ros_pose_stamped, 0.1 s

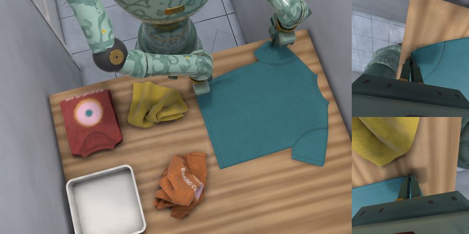R 294 37 25, 1 -1 -100, -100 0 -1, 6. L 198 364 31, -1 0 -100, 100 0 -1, 6. Base. Camera 701 -133 1302, -24 5 -97, 26 97 -1
right_pose: {position: {x: 0.2938, y: 0.0370, z: 0.0252}, orientation: {x: 0.707, y: -0.708, z: 0.004, w: 0.000}}
right_gripper: {position: 0.0059}
left_pose: {position: {x: 0.1975, y: 0.3643, z: 0.0308}, orientation: {x: -0.706, y: -0.708, z: 0.004, w: 0.003}}
left_gripper: {position: 0.0056}
base: {forward: 0.0000, left: 0.0000, turn_left: 0.000}

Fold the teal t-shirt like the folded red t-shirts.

right_pose: {position: {x: 0.2702, y: 0.0361, z: 0.0258}, orientation: {x: 0.707, y: -0.707, z: 0.004, w: 0.002}}
right_gripper: {position: 0.0074}
left_pose: {position: {x: 0.1745, y: 0.3633, z: 0.0332}, orientation: {x: -0.706, y: -0.708, z: 0.004, w: 0.003}}
left_gripper: {position: 0.0070}
